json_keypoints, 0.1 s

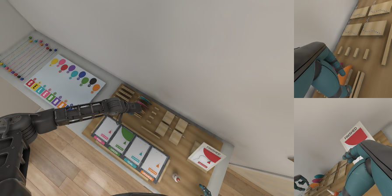R -23 -250 145, 63 76 -13, 77 -64 -1, 96, tips 16 -12 123, 24 106 124, 6 106 126, -10 40 66. L 407 89 99, 1 8 -100, -33 94 7, 12, tips 15 -28 124, 15 -67 125, 6 -43 75, -10 -40 66. Base. Head 3 69. Camera 216 3 874, 36 2 -93, 4 -100 0
{"right": {"points": [-99.3, -341.8, 160.5, -67.7, -213.2, 145.3, 21.3, -287.6, 143.8], "thumb": [15.6, -12.4, 122.9], "index": [23.7, 105.8, 124.3], "middle": [6.4, 106.2, 125.5], "ring": [-10.1, 40.2, 65.6]}, "left": {"points": [405.7, 79.0, 218.9, 401.4, 103.9, 100.4, 412.0, 73.6, 98.1], "thumb": [15.2, -27.6, 124.2], "index": [14.7, -66.7, 125.5], "middle": [6.4, -43.1, 74.5], "ring": [-9.7, -40.3, 66.3]}, "base": [0.0, 0.0, 0.000], "head": [0.045, 1.201]}

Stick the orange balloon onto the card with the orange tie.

{"right": {"points": [-99.1, -342.2, 160.8, -67.6, -213.6, 145.6, 21.5, -288.0, 144.1], "thumb": [15.5, -12.5, 122.9], "index": [24.1, 105.8, 124.2], "middle": [6.3, 105.9, 125.4], "ring": [-10.1, 40.3, 65.3]}, "left": {"points": [430.4, 74.0, 224.2, 419.4, 90.5, 104.8, 440.5, 66.4, 103.8], "thumb": [15.0, -28.0, 124.2], "index": [14.8, -66.7, 125.3], "middle": [5.7, -43.5, 74.2], "ring": [-10.2, -40.3, 66.1]}, "base": [-0.1, -0.2, 0.000], "head": [0.043, 1.201]}
